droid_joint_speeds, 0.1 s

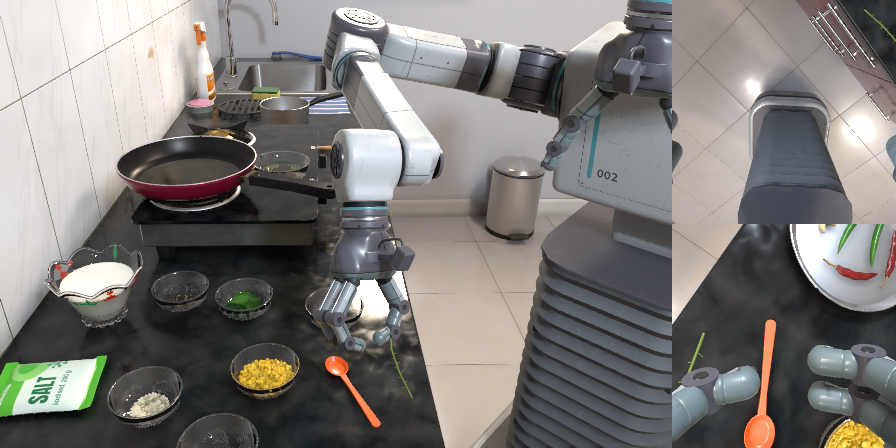R joints 119 45 -113 107 92 -51 70, 672 -140 94, 31 32 -89, 95 -19 26, 26, tips 0 -22 130, 12 21 130, -12 21 130. L joints 155 23 -111 101 139 -87 157, 499 52 331, 0 0 -100, 0 -100 0, 126, tips 0 75 145, 12 -74 147, -12 -74 147. Torso joints 200. Camera 1106 217 563, -64 -61 -46, -69 72 1

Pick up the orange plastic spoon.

[-0.11, -0.77, 0.01, -0.90, 0.52, -0.91, 0.07, 0.79, 0.000, 0.000, 0.000, 0.000, 0.000, 0.000, 0.000, 0.000, 0.000, 0.00, 0.00, 0.00, 0.00, 0.00, 0.00, 0.00, 0.00, 0.000, 0.000, 0.000, 0.000, 0.000, 0.000, 0.000, 0.000, 0.000, 0.000]
